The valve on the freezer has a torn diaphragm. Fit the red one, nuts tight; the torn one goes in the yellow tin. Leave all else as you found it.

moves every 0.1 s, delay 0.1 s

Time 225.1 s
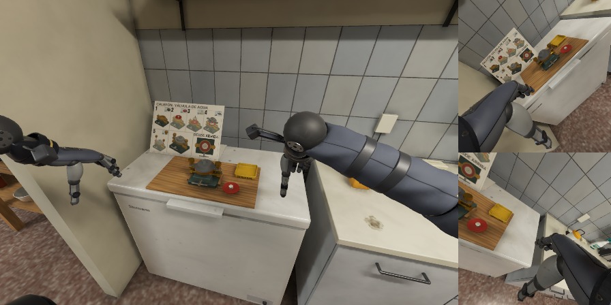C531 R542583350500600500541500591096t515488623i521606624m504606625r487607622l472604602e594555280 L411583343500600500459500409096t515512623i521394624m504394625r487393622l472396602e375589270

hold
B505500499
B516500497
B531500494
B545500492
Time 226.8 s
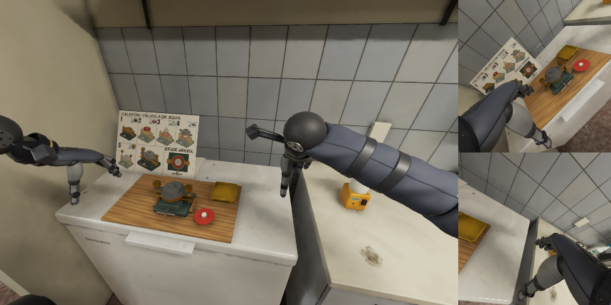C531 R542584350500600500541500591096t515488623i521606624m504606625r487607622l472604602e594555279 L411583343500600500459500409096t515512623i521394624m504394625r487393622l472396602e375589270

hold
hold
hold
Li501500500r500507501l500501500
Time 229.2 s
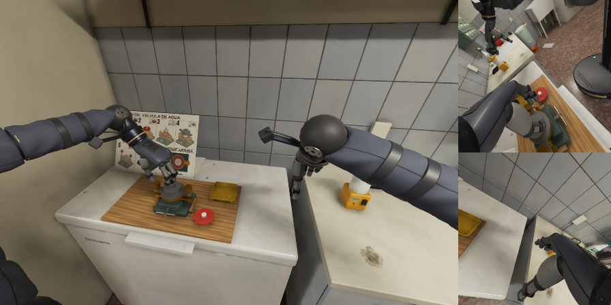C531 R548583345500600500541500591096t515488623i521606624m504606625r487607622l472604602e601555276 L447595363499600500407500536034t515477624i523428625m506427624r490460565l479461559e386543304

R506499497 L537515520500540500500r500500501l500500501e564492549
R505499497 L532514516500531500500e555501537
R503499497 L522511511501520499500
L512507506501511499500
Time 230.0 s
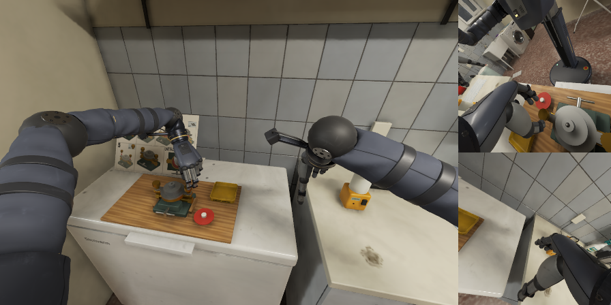C531 R551583344500600500541500591096t515488623i521606624m504606625r487607622l472604602e603555274 L464603372501600500443500582042t515482624i524424625m506424625r490460566l479461560e418538327

L497498498500497501500
L491494494500492501500
L482488489500483500500
L474483483501471500500
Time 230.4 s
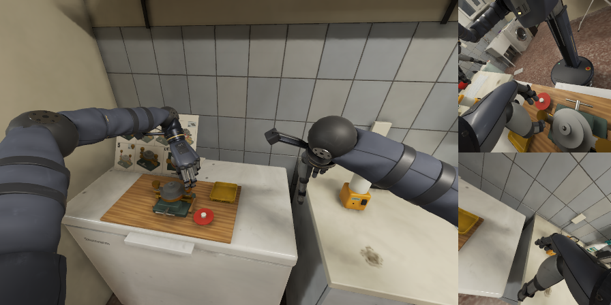C531 R551583344500600500541500591096t515488623i521606624m504606625r487607622l472604602e603555273 L461602370499600500436500577042t515482624i524424625m506424625r490460566l479461560e415537326

L468480479501460500500
L467479478500454500500
L468480478499453500500
L470481478499456499500
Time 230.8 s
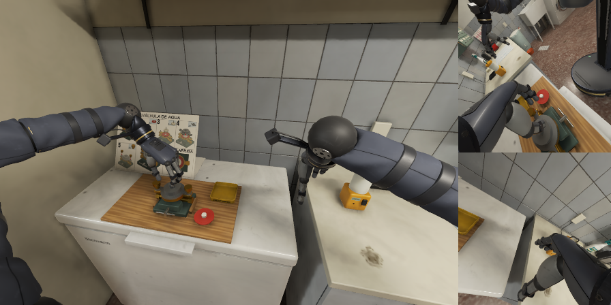C531 R551583344500600500541500591096t515488623i521606624m504606625r487607622l472604602e604555274 L448593362499600501404499528042t515482624i524424625m506424625r490460566l479461560e390540307

L474485481500464499500
L480491486500476500500
L487496492499487500500
L494499497499495501500
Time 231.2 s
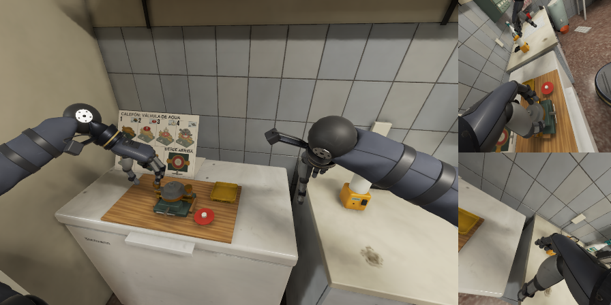C531 R551583344500600500541500591096t515488623i521606624m504606625r487607622l472604602e604555274 L438588355500600501402501482042t515482624i524424625m506424625r490460566l479461560e376564290

hold
hold
hold
hold
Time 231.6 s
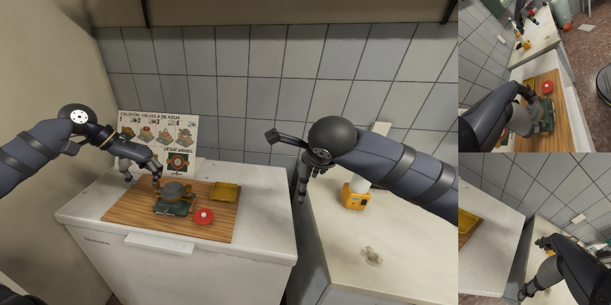C531 R551583344500600500541500591096t515488623i521606624m504606625r487607622l472604602e603555274 L437588354499600500402500480042t515482624i524424625m506424625r490460566l479461560e376567289

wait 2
L501500500
L501500500500499499500
L502501501
L503502502499499499500
L504502502499499499500e501501502
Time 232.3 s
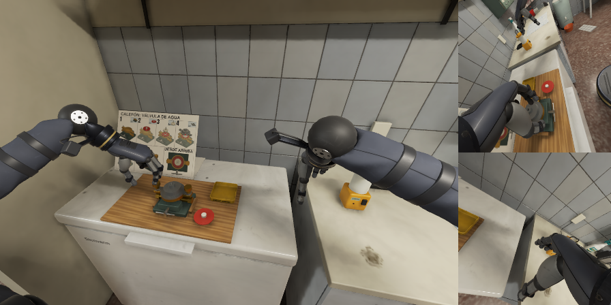C531 R551583344500600500541500591096t515488623i521606624m504606625r487607622l472604602e603555274 L437588354500600500402500479042t515482624i524424625m506424625r490460566l479461560e376567289

L504503502499499499500e502505503
L505503503499499498500e502505503
L506504504e501503502
L507504504499498498500e502502504
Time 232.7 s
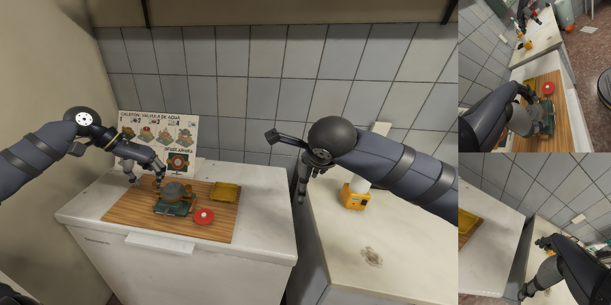C531 R551583344500600500541500591096t515488623i521606624m504606625r487607622l472604602e603555274 L439589355502600499403502477042t515482624i524424625m506424625r490460566l479461560e376568290

L508503504e503504505
L509503504499498498500e504505506
L510504505e503504505
L510504505499499498500e504502507
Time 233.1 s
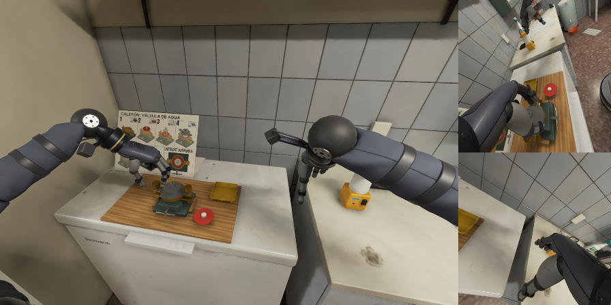C531 R551583344500600500541500591096t515488623i521606624m504606625r487607622l472604602e603555274 L443591357505600497403504475042t515482624i524424625m506424625r490460566l479461560e377569292

L511503505499498498500e504502507
L513503506e505503508
L514503506499499499500e506502510
L514502506499499499500e504500507
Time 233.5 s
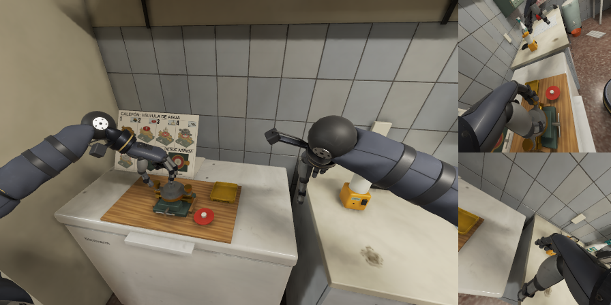C531 R551583344500600500541500591096t515488623i521606624m504606625r487607622l472604602e603555274 L447593359507600496404505473042t515482624i524424625m506424625r490460566l479461560e379570295

L513502506500499499500e504499507
L513501506500498499500e504497507
L513501506e505495509
L513500506500499500500e505494509
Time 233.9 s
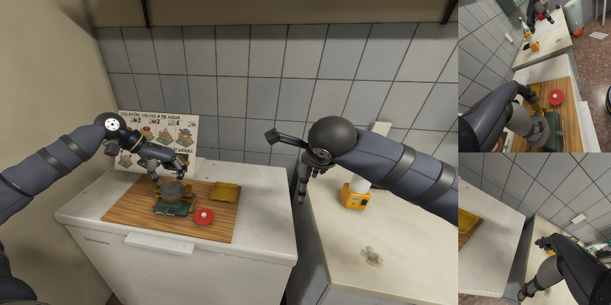C531 R551583344500600500541500591096t515488623i521606624m504606625r487607622l472604602e603555274 L453594362508600495405506471042t515482624i524424625m506424625r490460566l479461560e382569299

L513500506500499501500e506495510
L512500506500499501500e505495508
L510499505501498501500e505493508
L509498505501498501500e503491506
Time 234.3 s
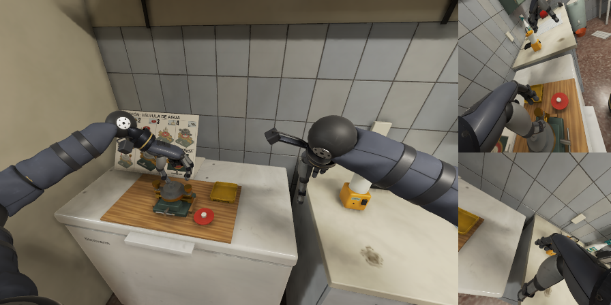C531 R551583344500600500541500591096t515488623i521606624m504606625r487607622l472604602e603555274 L459594365507600495405505470042t515482624i524424625m506424625r490460566l479461560e384567303

L508498505501498501500e504490507
L507498506501498501500e504492506
L506498506501498502500e503493505
L505498505501498502500e502492504
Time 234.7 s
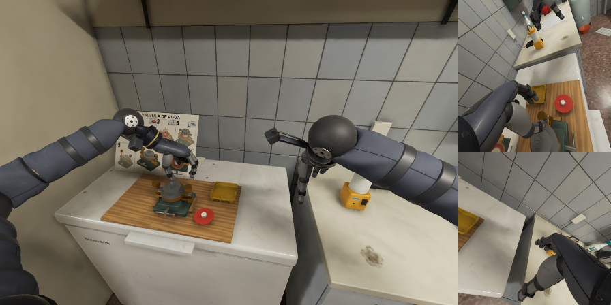C531 R551583344500600500541500591096t515488623i521606624m504606625r487607622l472604602e603555274 L462593367506600496406504467042t515482624i524424625m506424625r490460566l479461560e386564306

L504497505e502492504
L502497504501499501500e501492503
Re499500500 L502498504501498502500e501491502
L501498504501498502500e502493502
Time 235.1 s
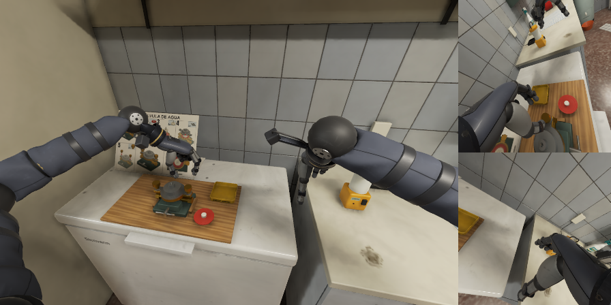C531 R551583344500600500541500591096t515488623i521606624m504606625r487607622l472604602e603555274 L464592370503600497406502465042t515482624i524424625m506424625r490460566l479461560e387560307

Re499500500 L501498504501498502500e501494501
L500498503e500494499
L500498502501499501500e500494499
L499498502501499501500
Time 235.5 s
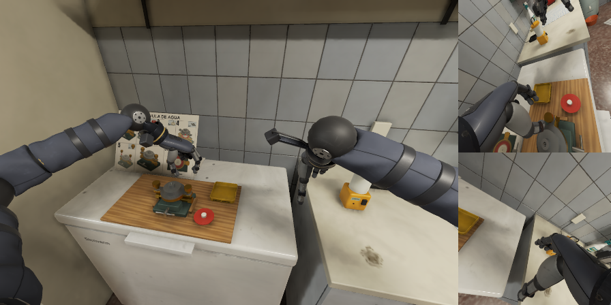C531 R551583344500600500541500591096t515488623i521606624m504606625r487607622l472604602e603555274 L464591371501600499407500462042t515482624i524424625m506424625r490460566l479461560e388557308

hold
L500499501
hold
hold
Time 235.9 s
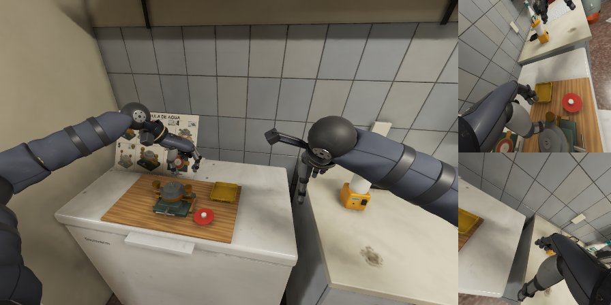C531 R551583344500600500541500591096t515488623i521606624m504606625r487607622l472604602e603555274 L464591372500600500408500461042t515482624i524424625m506424625r490460566l479461560e388556308

L500504499501508500500
L500508499501518500500
L500511500500531500500
L500513501500541500500
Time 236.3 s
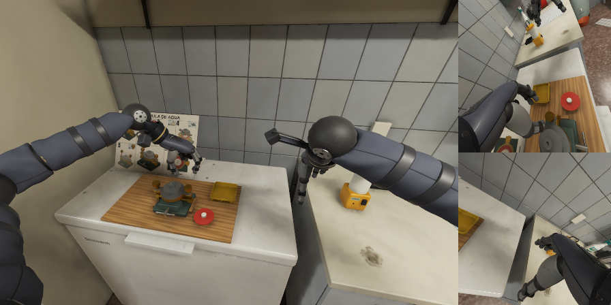C531 R551583344500600500541500591096t515488623i521606624m504606625r487607622l472604602e603555274 L464592372500600501404500473042t515482624i524424625m506424625r490460566l479461560e389557310

Re500501500 L500514501500548500500e529501527
L501514500500551500500e536501530
L501513500500549500500e538502528
L500513500500545501500e536503523
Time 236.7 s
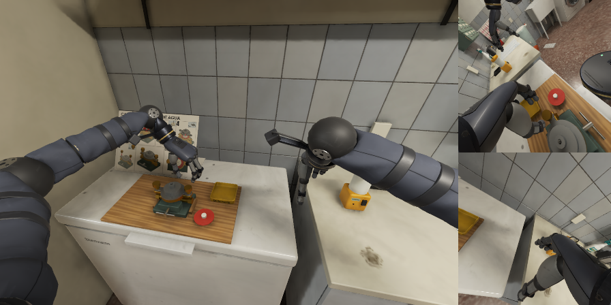C531 R551584344500600500541500591096t515488623i521606624m504606625r487607622l472604602e603556274 L464598372500600500408500540042t515482624i524424625m506424625r490460566l479461560e400558320

L500511500501534501500e528502517
L500509499500523500500e519502510
L499504499500511500500
hold
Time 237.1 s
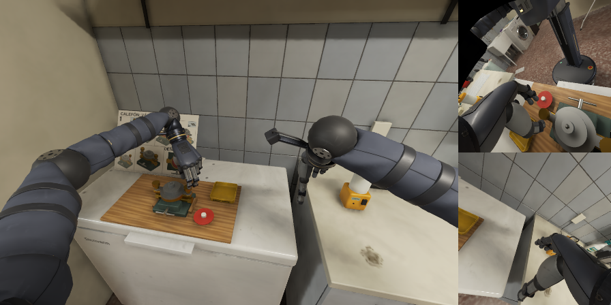C531 R551583344500600500541500591096t515488623i521606624m504606625r487607622l472604602e603556274 L464603372501600500440500580042t515482624i524424625m506424625r490460566l479461560e412559328

L500500500
hold
hold
hold
L499507500500501501500t500495500i500505500m500504500
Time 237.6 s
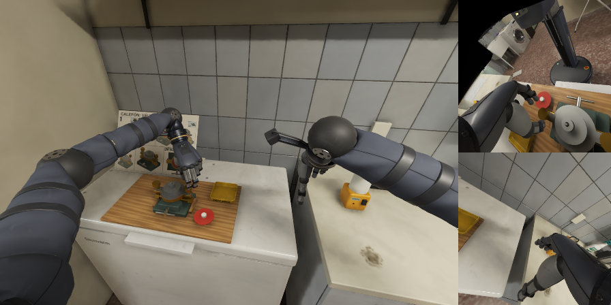C531 R551583344500600500541500591096t515488623i521606624m504606625r487607622l472604602e603556274 L464603372500600500442500582042t515482624i524424625m506424625r490460566l479461560e413559328

L499513501
L500515501t500495500i500505500m500504500
L500512501t500496500i500505500m500504500
L500508500t500496500i500505500m501504500
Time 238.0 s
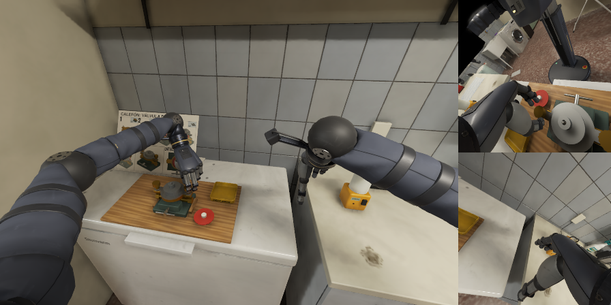C531 R551583344500600500541500591096t515488623i521606624m504606625r487607622l472604602e603556274 L463609372499600500443499582032t515477624i524429625m506428625r490460566l479461560e414561328

L500506500i500505500m501504500
Lt500496500i500505500m500504500
Lt500496500i500505500m500505500
Lt500501500i500505500m500505500
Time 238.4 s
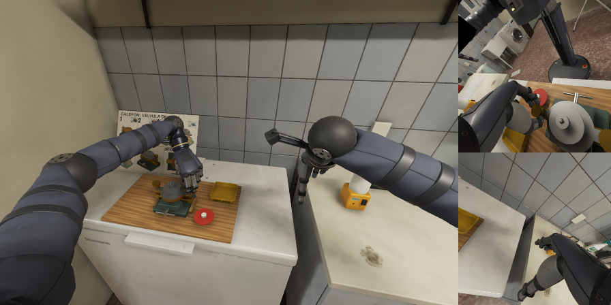C531 R551583344500600500541500591096t515488623i521606624m504606625r487607622l472604602e603556274 L463611373499600500443499582024t515473624i524435626m506434625r490460566l479461560e414562328

Li500500499m500505500
Lt500494499i499503499m500501499
L499500500t501483495i499508497m499506497r500500498l500500498
Lt502478494i498512497m499508496r500500497l501500497
L500500500500498500500t502480494m499509496
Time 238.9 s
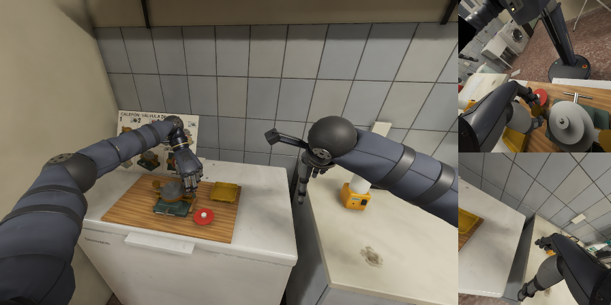C531 R551583344500600500541500591096t515488623i521606624m504606625r487607622l472604602e603556274 L463611373499600500443499582020t515472624i524436625m506437625r490460565l478461559e414562328

L500499499500490500500r500500497l501499497
L500499499500479500500r500500497
L500500500500465500500l500500498
L500500500500453500500t503480494r500500497l500500498e461497474
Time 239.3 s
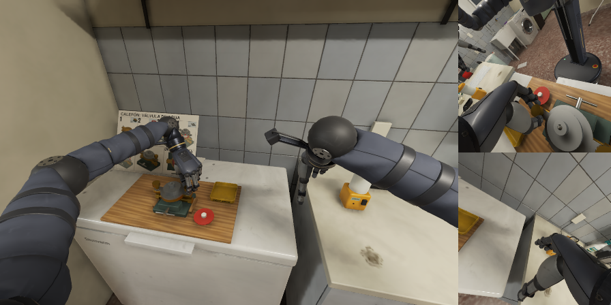C531 R551583344500600500541500591096t515488623i521606624m504606625r487607622l472604602e603556274 L463611372499600500426499567019t514471624i524437625m505437624r490460561l479460555e410562326

L500500500501446500500t503479493i498512496m500509496l500500498
L500500500501443499500t503476492i498514496m500511496r500499497l500499498
L500500500501447499500t504473490i498515495m500512495l500499498
L500500500500453499500r500499498l500499498
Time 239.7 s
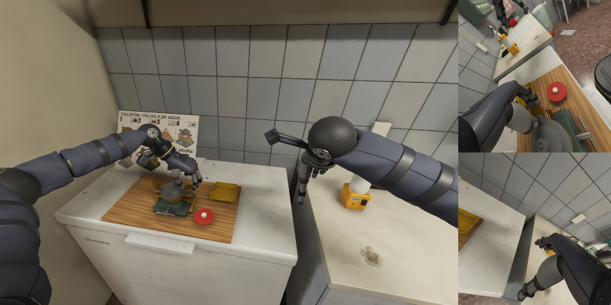C531 R551583344500600500541500591096t515488623i521606624m504606625r487607622l472604602e603556274 L463611373499600500400499494019t514471624i524437626m506437625r490459558l479460553e393561314

L500500500500456500500
L500500500500458500500r499499499l500499499
L500500500500459500500
L500500500500459500500
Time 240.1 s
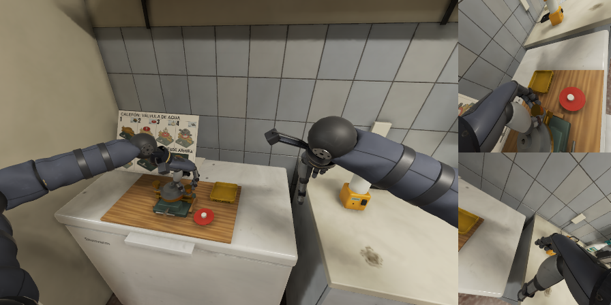C531 R551583344500600500541500591096t515488623i521606624m504606625r487607622l472604602e603556274 L463611372499600500423499436018t514471624i525438626m506437625r490458557l478458551e385560305

L500500500500458500500i497515494r500499499e503497505
L500500500500457500500
L500500500500454500500
L500500500500448501500
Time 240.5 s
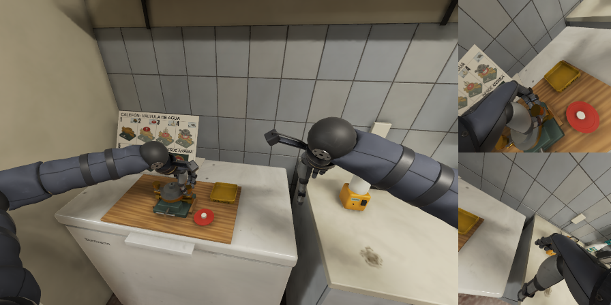C531 R551584344500600500541500591096t515488623i521606624m504606625r487607622l472604602e603556274 L463611372500600500476500403018t514471624i525438625m506437625r490458556l478458551e386560307

L500500500500444501500
L500500500500441501500e540501536
L500500500500440501500
L500500500500440501500e546497531
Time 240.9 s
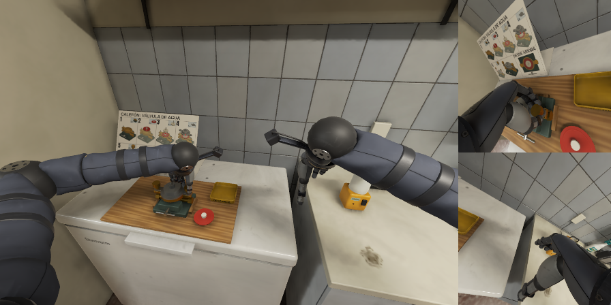C531 R551583344500600500541500591096t515488623i521606624m504606625r487607622l472604602e603556274 L463610373500600500555500417018t514471624i525438625m506437625r490457556l478458551e399560319

L500500500499441500500
L500500499499441500500
L500500499499446501500t506473490e539462515
L500499500499456501500e530470509
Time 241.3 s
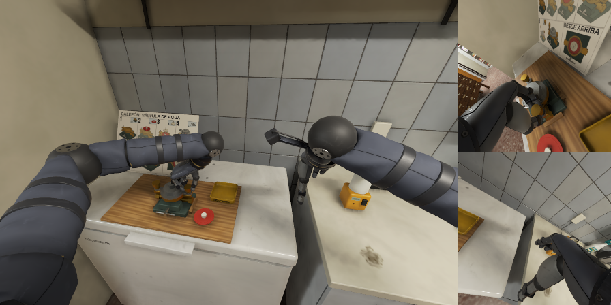C531 R551583344500600500541500591096t515488623i521606624m504606625r487607622l472604602e603556274 L464610372500600501599500488018t514471624i525438625m506437625r490457556l478458551e418557330

L500499500500471500500
L500500500500487500500
Le502497500
hold
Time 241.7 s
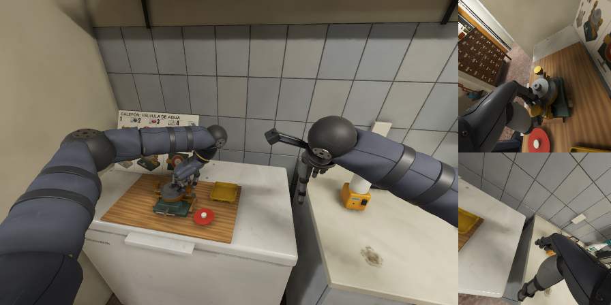C531 R551583344500600500541500591096t515488623i521606624m504606625r487607622l472604602e603556274 L464610373499600500597501523018t515471624i525438625m506437625r490457556l478458551e426550333

hold
hold
L500499499t503486496i498508497m500506498
L500498499500502500500t500499500i500500501m500501500e500494499
L500497500500510500500t500501500i500499500m500498500
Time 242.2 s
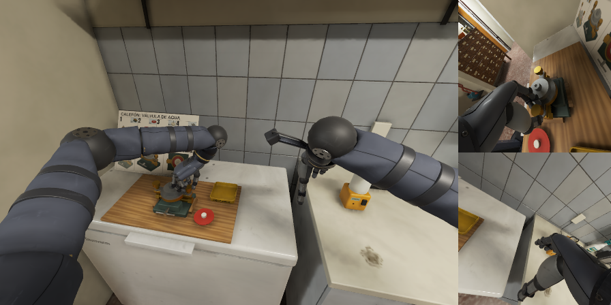C531 R551583344500600500541500591096t515488623i521606624m504606625r487607622l472604602e603556274 L463611372499600500597501523018t515471624i525438625m506437625r490457556l478458551e426549333

L500496500500520500500t500502500i500498500m500497500
L500497500500535500500t500503499i500497499m500496499
L500499500500547500500t500503500i500497500e475492489
L499500499500554500500i500497500m500499500
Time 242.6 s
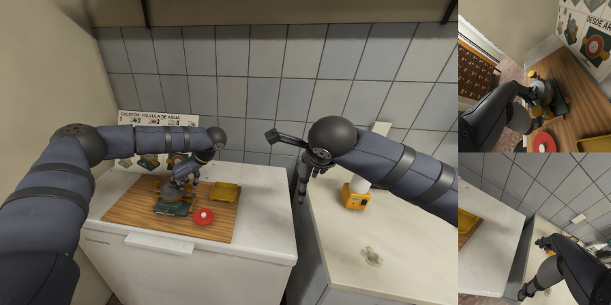C531 R551583344500600500541500591096t515488623i521606624m504606625r487607622l472604602e603556274 L463609373499600500600501492024t515474624i525435625m506434625r490457556l478458551e422546331

L499500499500557500500i499498500m500499500r500500503l501502502
L500500499499559500500i499498500m500499501r500501504l500501503e455503474
L500500500499559500500r500502507l501502506
L500500500500558499500t500499500r500501504l500501504
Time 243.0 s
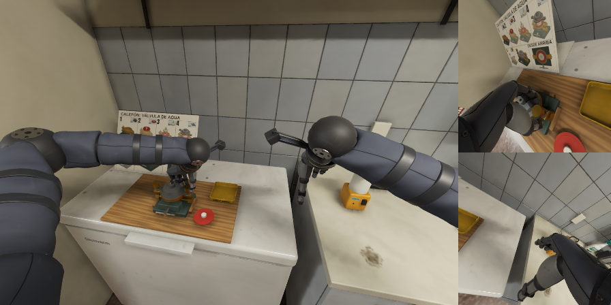C531 R551583344500600500541500591096t515488623i521606624m504606625r487607622l472604602e603556274 L463609373499600500561500421029t515476624i524432625m506432625r490458558l478460553e406545322

L500499500500556499500r500500504e461514467
L500499500500551500500r500500502l500500502
L500500500500545499500r500500502
L499500500500542499500r500500502
